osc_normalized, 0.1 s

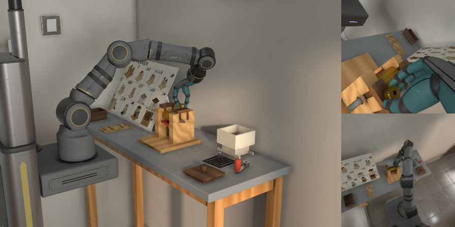R 472 -72 166, 0 0 -100, -25 97 0, 21, tips 12 22 105, 20 55 106, 6 57 106. Base. Camera -492 -1412 610, 54 79 -28, 83 -56 -1

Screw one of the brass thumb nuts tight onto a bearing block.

[0.000, 0.003, -0.001, -0.004, 0.004, -0.332, 0.90, -0.001, 0.034, -0.013, 0.002, -0.016, -0.005, -0.005, -0.016, -0.007, 0.000, 0.000, 0.000]
